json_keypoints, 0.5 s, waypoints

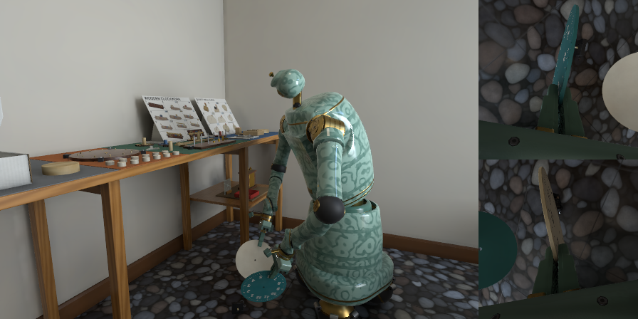R 387 -113 298, 34 34 -88, -1 -93 -36, 3. L 387 168 293, 34 -31 -89, 0 -94 34, 3. Base. Camera 644 1308 983, -11 -98 -17, -99 11 -2
{"right": {"points": [346.9, -153.6, 403.4, 387.5, -101.9, 302.2, 387.3, -123.8, 293.8]}, "left": {"points": [347.1, 206.0, 399.7, 387.4, 157.2, 297.1, 387.4, 179.3, 289.3]}, "base": [0.0, 0.0, 0.000]}

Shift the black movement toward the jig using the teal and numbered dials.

{"right": {"points": [440.5, -148.6, 353.8, 476.1, -93.9, 252.6, 477.5, -112.4, 245.1]}, "left": {"points": [415.9, 135.1, 356.5, 460.2, 88.3, 254.8, 458.7, 106.8, 247.6]}}
